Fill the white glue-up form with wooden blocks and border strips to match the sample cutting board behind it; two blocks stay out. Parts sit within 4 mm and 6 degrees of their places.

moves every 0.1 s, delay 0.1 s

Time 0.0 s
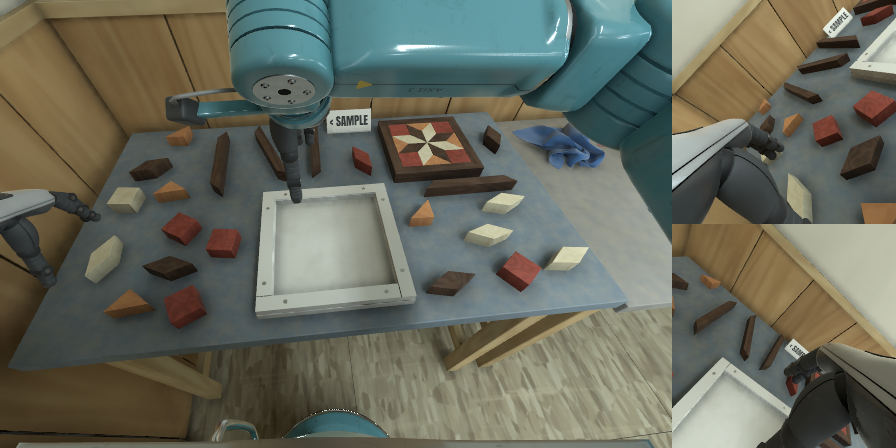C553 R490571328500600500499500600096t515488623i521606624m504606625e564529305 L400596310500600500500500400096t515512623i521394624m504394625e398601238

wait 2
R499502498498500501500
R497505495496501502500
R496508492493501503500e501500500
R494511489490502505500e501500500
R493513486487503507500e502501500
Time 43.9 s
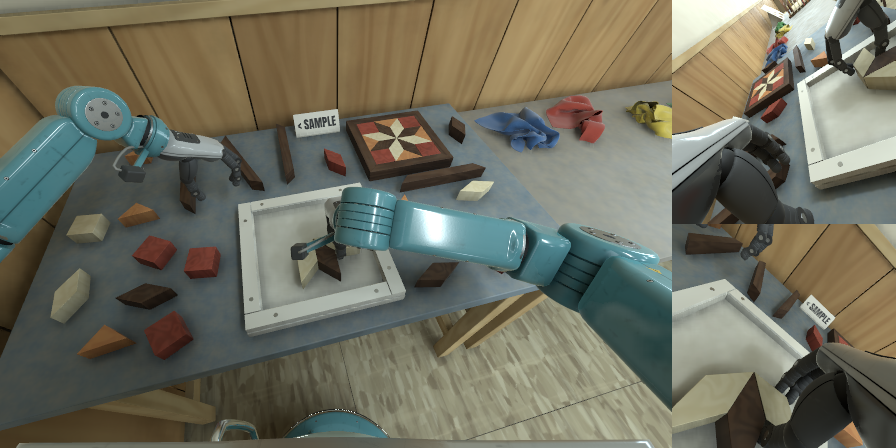C553 R504619328500600500484500599038t515518625i521573626m503570625e580580292 L444607352500600500421500438056t515489624i521418625m504418625e394574276

R500490500t500501500i500501500m500502500
Rt500502500i500500499
Rm501502500
Rt500502500
hold
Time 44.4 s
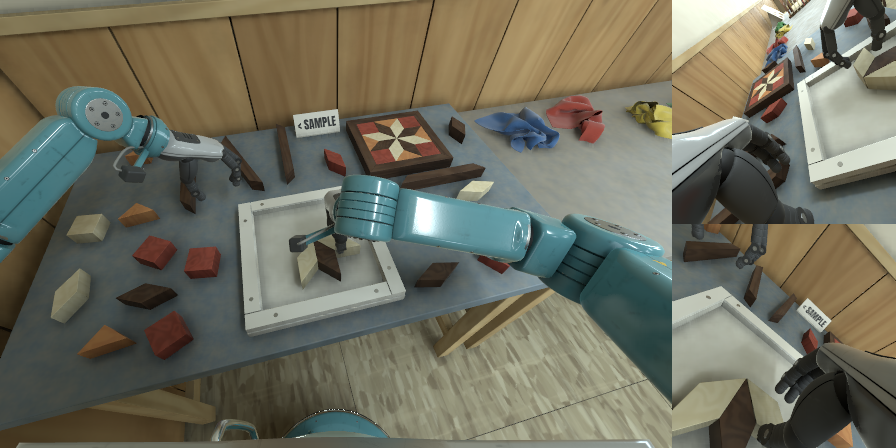C553 R504615328500600500485500599038t515520625i521573625m504573625e580578293 L444607352500600500421500438056t515489624i521418625m504418625e394574276

R503496500500501500500t500495500i500506500m500506500
R509489501500503500500t500491500i500509500m500510500
R521487502500508500500
R535490501500513500500
R546494501500516500500
R552496502500518500500e532497488
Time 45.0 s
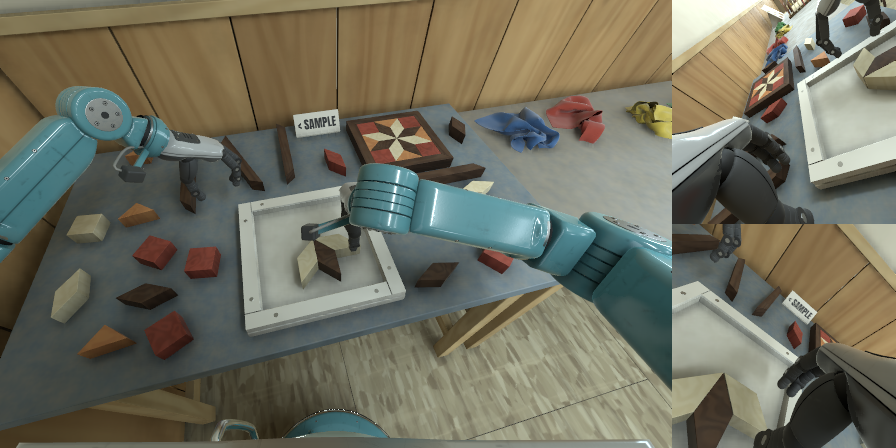C553 R513610328500600500496500600055t515512625i521581625m504582625e585577292 L444607352500600500421500438056t515489624i521418625m504418625e394574276

R554498502500519499500e533495486
R554499502499519499500e532495484
R554500502499519500500e531496482
R554499502500519500500e530495482
R554499502500519499500e529493481
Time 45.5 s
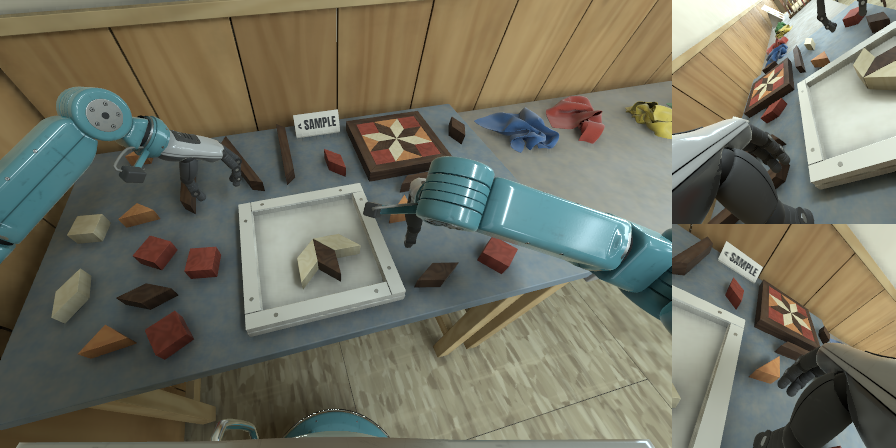C553 R541609329499600500529500596055t515512625i521582625m504583625e603576284 L444607352500600500421500438056t515489624i521418625m504418625e394574276

R555499502500520499500e527491480
R554499502500520500500 L500500500
R554499502500519500500
R555500502500519499500
R555499502500519499500
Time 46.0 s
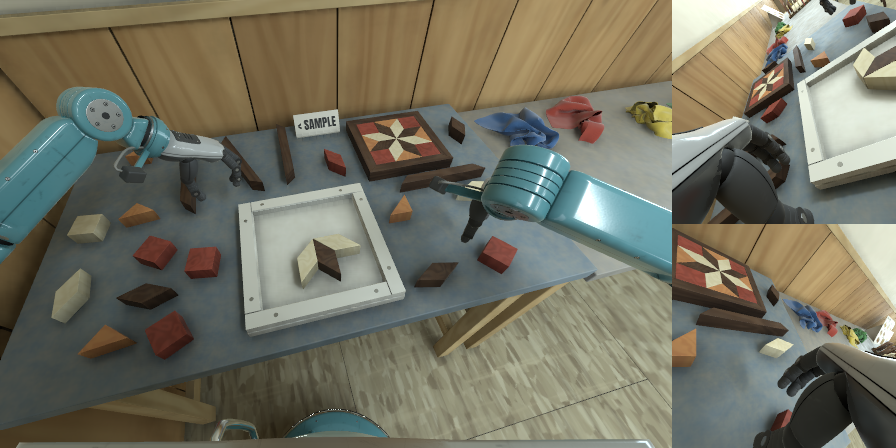C553 R570609330499600500561500579055t515512625i521582625m504583625e617571273 L444607352500600500421500438056t515489624i521418625m504418625e394574276

R554499502500519500500
R554499502500519500500e516486484
R554499502499519499500e514486486
R554499503500519499500e511488488
R554499502500519500500e509490489
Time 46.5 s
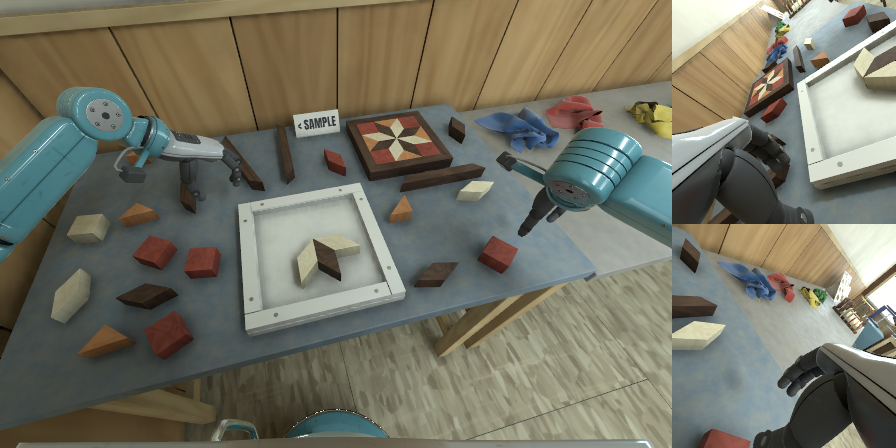C553 R599608331500600500585500553055t515512625i521582625m504583625e627565263 L444607352500600500421500438056t515489624i521418625m504418625e394574276

R555499501500520500500e508491490
R555498502500519499500
R554499503500519499500
R554499502500519499500
R554499502500519499500
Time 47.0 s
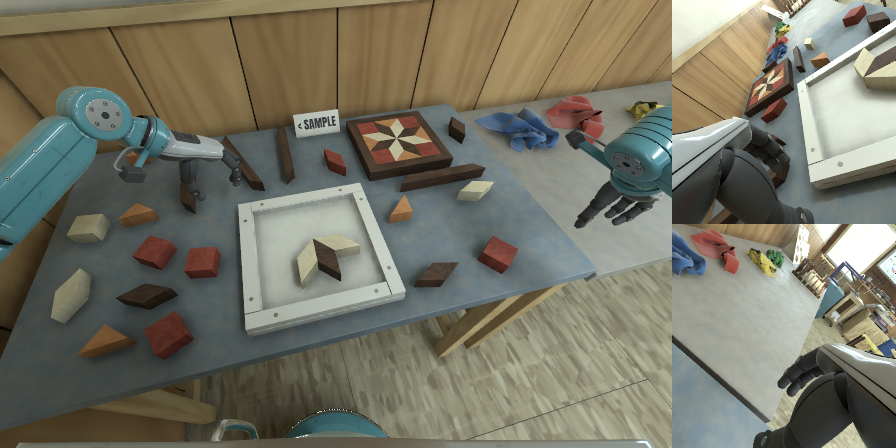C553 R628608332499600500598501520056t515512625i521582625m504583625e630560259 L444607352500600500421500438056t515489624i521418625m504418625e394574276

R552499502501518499500
R548499502501517499500
R540499502500514499500
R529499501500510500500
R518500501500507499500
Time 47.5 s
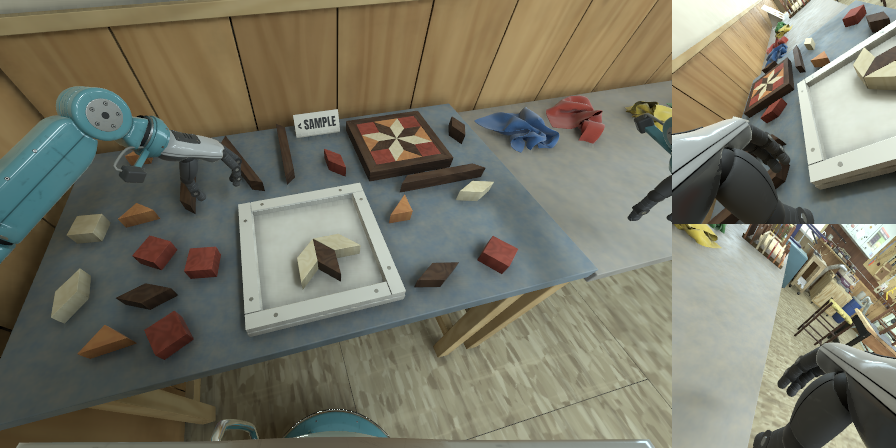C553 R654607333499600500599501488056t515512625i521582625m504583625e628560263 L444607352500600500421500438056t515489624i521418625m504418625e394574276

R508500501
hold
hold
hold
B500499503
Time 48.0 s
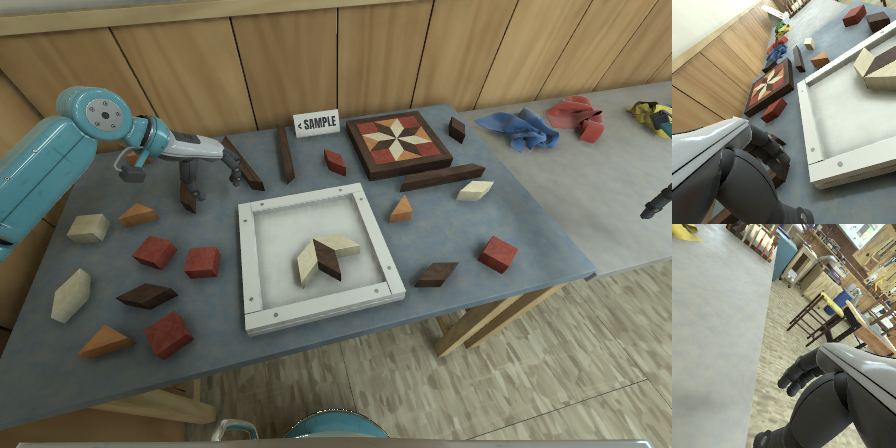C553 R659607333500600500598500482056t515512625i521582625m504583625e627560265 L444607352500600500421500438056t515489624i521418625m504418625e394574276

B501494511
B501488523
B502482535
B503476545
B504471554
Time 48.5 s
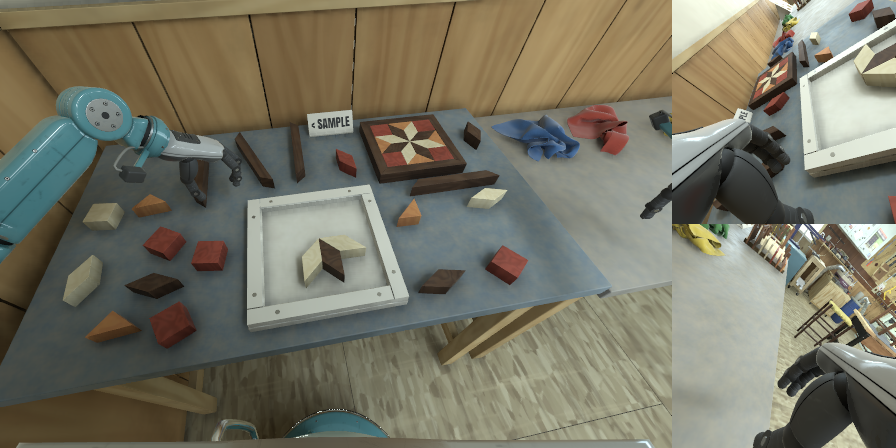C553 R659607333500600500598500482056t515512625i521582625m504583625e627560263 L444607352500600500421500438056t515489624i521418625m504418625e394574278

B505467562
B506465568
B506463573
B506461575
B506461575
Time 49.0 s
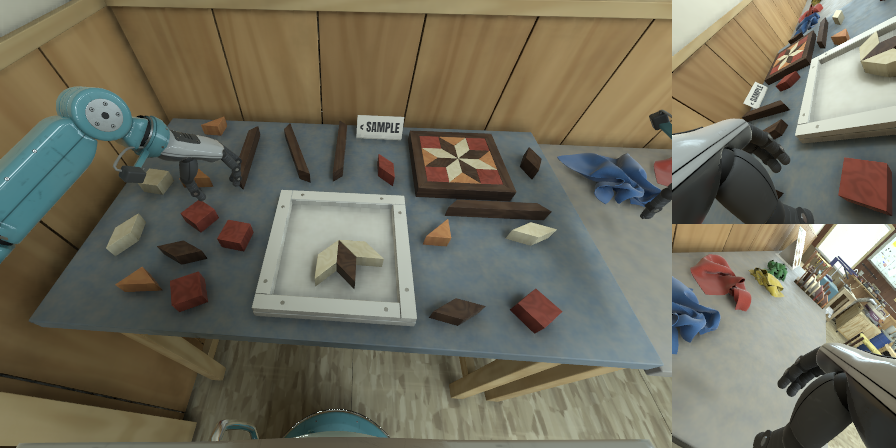C553 R659607333500600499598500482056t515512625i521582625m504583625e627560261 L444607352500600500421500438056t515489624i521418625m504418625e394574279

B506462574
B506464571
B505466565
B504470557
B503474549
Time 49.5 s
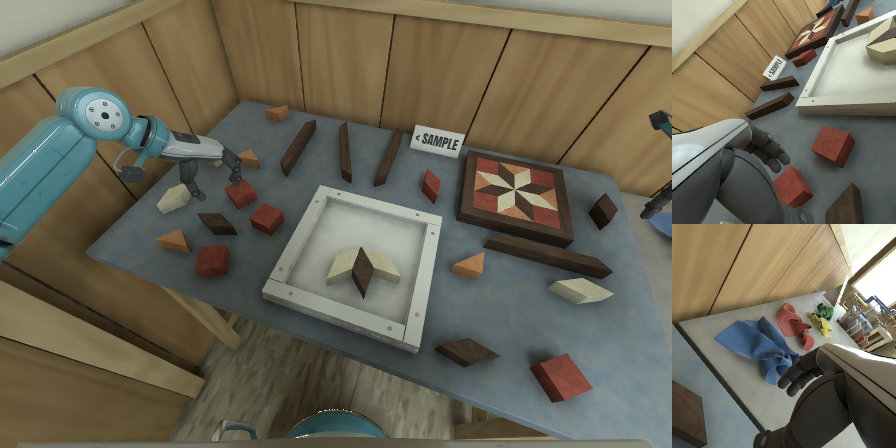C553 R659607333500600499598500482056t515512625i521582625m504583625e627560262 L444607352500600500421500438056t515489624i521418625m504418625e393574278

B503480539
B502486528
B501492517
hold
hold
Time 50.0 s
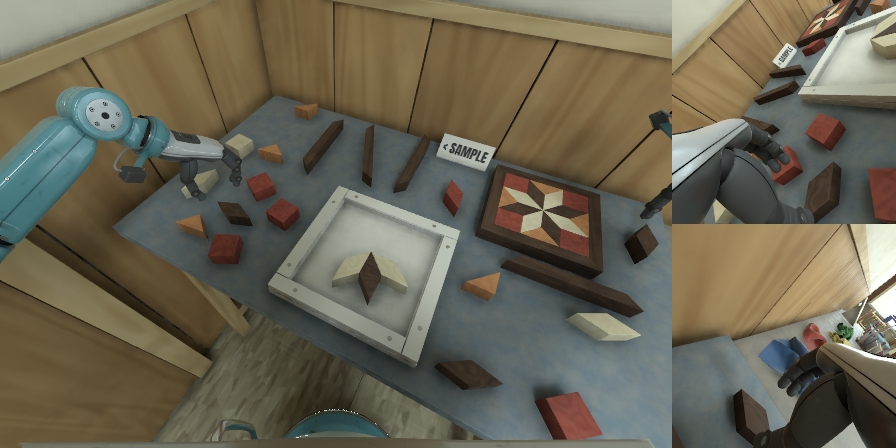C553 R659607333500600499598500482056t515512625i521582625m504583625e627560264 L444607352500600500421500438056t515489624i521418625m504418625e394574276

hold
hold
hold
R503506498 L503506501
R506512496 L506513502500501500500
R506519496 L507520501
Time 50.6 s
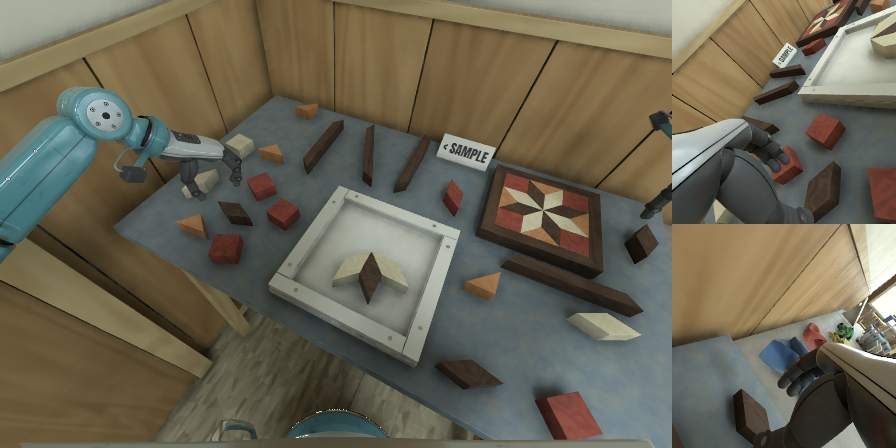C553 R660608333500600500598500482056t515512625i521582625m504583625e627560265 L444608352500600500421500438056t515489624i521418625m504418625e394574276

R504522497 L505522501500501500500
R502520498 L502521500
R501515499 L501516500
R500509500 L501509500
hold
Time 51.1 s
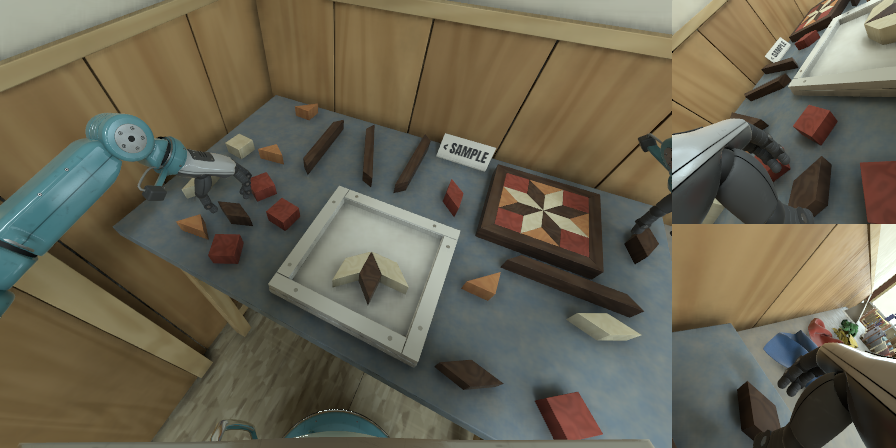C553 R662618331500600499598500482056t515512625i521582625m504583625e627564263 L446618352500600500421500439056t515489624i521418625m504418625e397578275

hold
hold
R500508498500499500500t500506500i500495500m500495500
R501515498
R501515498500499501500i500495500m500495500
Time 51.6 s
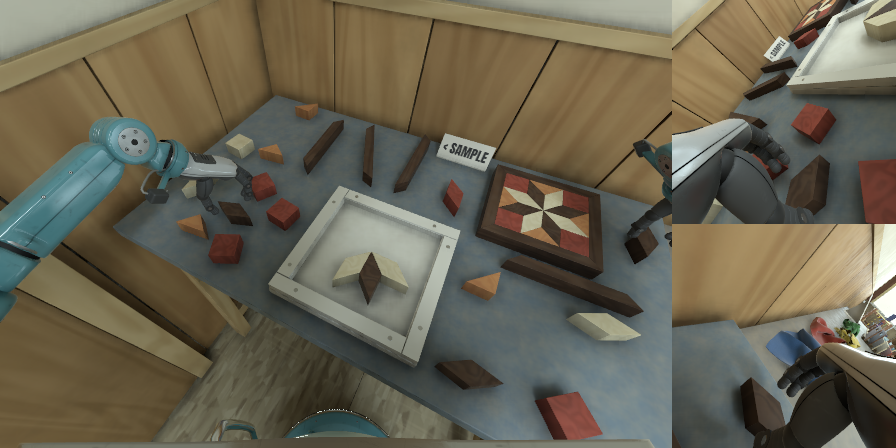C553 R662621331500600499598500483051t515514625i521580625m504580625e627564263 L446619352500600500421500439056t515489624i521418625m504418625e397579275

R500510499t500504500i500495500m500495500
R500505500t500504500i500496500m500495500
Rt500504500i500495500m500495500
Rt500504500i500496500m500495500
R500500500t500505500i500496500m500495500
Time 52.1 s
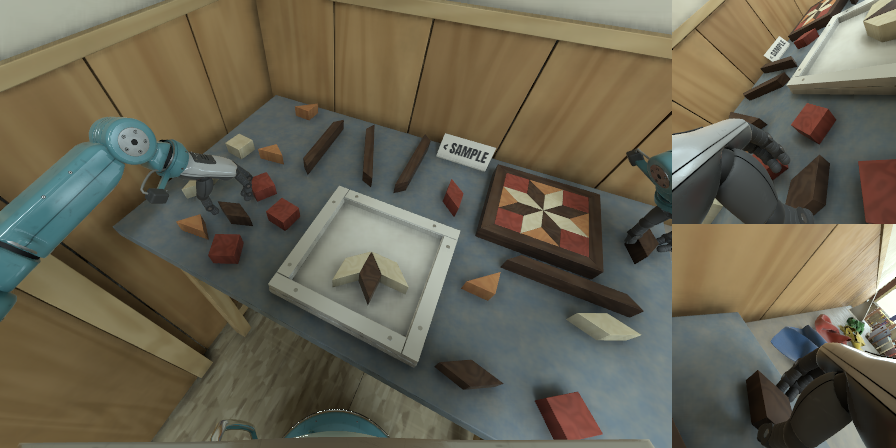C553 R662625331499600500599501483037t516520625i521572625m504573625e626566263 L446618352500600500421500439056t515489624i521418625m504418625e397579275

Rt500505500i500496500m500495500
Rt500500499i500501500m500495500
Rt500502499i500499500m500499500
Rt500508498i500496499m500499499
Rt501515497i500492498m500498498
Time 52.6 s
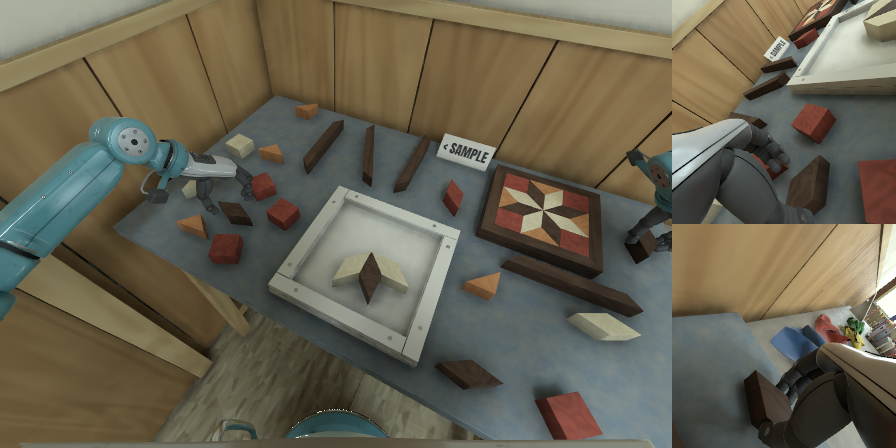C553 R662625331499600500599501483032t515522624i521571625m504568626e626566263 L446618352500600500421500439056t515489624i521418625m504418625e397579275

Rt501513498m500497499
hold
R500498500i499491498
R500489500m500497499
R499478500t501512497
